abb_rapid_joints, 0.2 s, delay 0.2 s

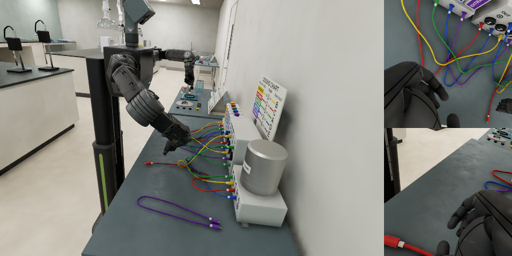R joints 71 58 -118 111 115 -46 -56, 261 -174 73, -45 -7 -89, -8 100 -4, 10, tips 14 23 90, 14 56 92, 6 37 62, -8 34 56, -18 33 50. L joints 84 98 -80 129 125 -71 87, 327 246 366, -26 -91 -32, -43 -18 88, 11, tips 14 -23 91, 14 -56 92, 6 -37 62, -9 -33 55, -18 -33 50. Torso joints 872. Base. Camera 407 -1061 628, -1 91 -41, 99 6 9
T_ROB_R: MoveAbsJ [71.2,57.9,-118.1,111.4,114.8,-46.0,-56.0], vmax, fine, tool0;
T_ROB_R: g_MoveTo 10.1;
T_ROB_R: Set_thumb [14.5,23.4,90.3];
T_ROB_R: Set_index [14.4,55.7,91.6];
T_ROB_R: Set_middle [5.7,36.6,62.2];
T_ROB_R: Set_ring [-8.4,34.0,55.8];
T_ROB_R: Set_little [-17.8,33.0,49.9];
T_ROB_L: MoveAbsJ [83.8,98.3,-79.7,129.3,125.4,-70.9,87.1], vmax, fine, tool0;
T_ROB_L: g_MoveTo 11.2;
T_ROB_L: Set_thumb [14.2,-22.7,90.9];
T_ROB_L: Set_index [14.4,-56.1,91.8];
T_ROB_L: Set_middle [5.7,-36.9,62.0];
T_ROB_L: Set_ring [-8.6,-33.5,55.3];
T_ROB_L: Set_little [-18.1,-32.7,49.9];
Set_torso [872.5];
Set_base [0.0,0.0,0.0];

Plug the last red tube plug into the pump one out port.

T_ROB_R: MoveAbsJ [66.5,54.8,-119.6,108.1,115.3,-46.7,-65.6], vmax, fine, tool0;
T_ROB_R: g_MoveTo 10.4;
T_ROB_R: Set_thumb [14.5,22.7,89.9];
T_ROB_R: Set_index [13.7,55.7,91.6];
T_ROB_R: Set_middle [5.7,36.7,62.3];
T_ROB_R: Set_ring [-8.4,34.1,55.9];
T_ROB_R: Set_little [-17.5,33.1,49.9];
T_ROB_L: MoveAbsJ [83.9,98.3,-79.7,129.3,125.5,-71.0,87.1], vmax, fine, tool0;
T_ROB_L: g_MoveTo 11.7;
T_ROB_L: Set_thumb [14.1,-22.7,90.9];
T_ROB_L: Set_index [13.9,-56.6,92.0];
T_ROB_L: Set_middle [5.7,-36.2,61.7];
T_ROB_L: Set_ring [-8.9,-33.8,55.1];
T_ROB_L: Set_little [-17.9,-32.7,50.0];
